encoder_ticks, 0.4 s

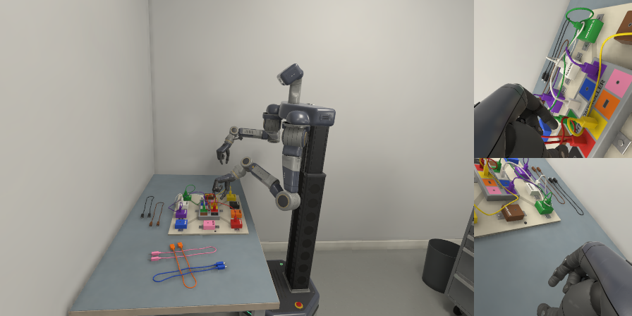R joints 105 65 -92 101 95 -69 -41, 359 -371 964, -8 11 -99, 82 57 0, 13, tips 15 27 124, 15 67 125, 6 44 74, -10 40 66, -21 39 60. L joints 58 14 -109 111 -31 -81 27, 421 78 909, 25 37 -89, -94 31 -14, 12, tips 15 -28 124, 15 -66 125, 6 -43 74, -10 -40 66, -22 -39 59. Torso joints 651. Base. Camera 499 1340 1485, -13 -95 -27, -99 12 5
3245,2784,1000,3200,3124,1264,1577,13,15,27,124,15,67,125,6,44,74,-10,40,66,-21,39,60,2708,2204,812,3313,1695,1132,2358,12,15,-28,124,15,-66,125,6,-43,74,-10,-40,66,-22,-39,59,651,0,0,2048

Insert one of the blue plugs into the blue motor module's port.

3243,2784,1000,3200,3123,1265,1578,13,15,26,124,15,67,125,6,43,74,-10,40,66,-21,39,59,2586,2170,1121,3385,1926,1102,2208,12,16,-28,124,15,-66,125,6,-43,74,-10,-40,66,-21,-39,59,651,0,0,2048
